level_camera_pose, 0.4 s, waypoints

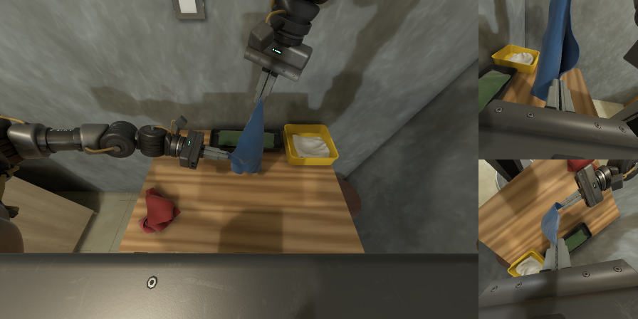R 49 229 334, -23 97 -2, -89 -21 41, 2. L -46 405 297, 97 23 -8, -8 -4 -100, 2. Base. Head 0 55. Camera 603, 0 82 57, 100 0 0
R512557334477597498411479541002 L488601324597523492492496400002 B500500500 E500500

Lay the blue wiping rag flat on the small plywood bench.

R535564331489599491434499576002 L494589326580558487492488401000
